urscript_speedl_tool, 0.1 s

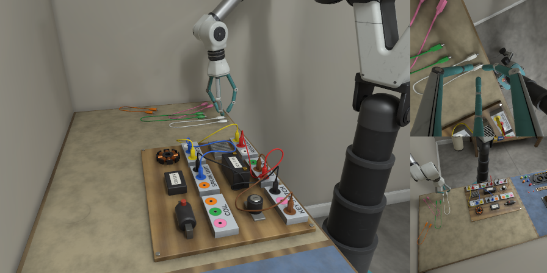R 71 436 1107, 14 99 4, 75 -8 -66, 29, tips 0 -22 200, 15 9 200, -20 11 199. Base. Camera 474, 0 44 90, 100 0 0

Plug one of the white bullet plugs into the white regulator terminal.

speedl(in_tool([-0.030, -0.014, 0.079, -0.04, -0.02, 0.26]), a=5)
rq_move(214)
set_thumb([0.000, 0.000, 0.000])
set_index([0.000, 0.000, 0.000])
set_middle([0.000, 0.000, 0.000])
set_base([0.000, 0.000, 0.00])
